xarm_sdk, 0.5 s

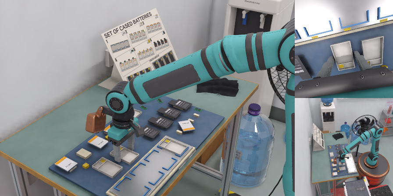R 640 124 27, 0 0 -100, 2 100 0, 63. Camera 34 904 863, 47 -71 -53, -84 -55 0
arm.set_servo_cartesian([639.7, 123.5, 27.4, 179.8, -0.2, 179.0])
arm.set_gripper_position(490)

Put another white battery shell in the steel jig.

arm.set_servo_cartesian([640.2, 123.1, 27.6, 179.6, -0.2, 179.0])
arm.set_gripper_position(389)
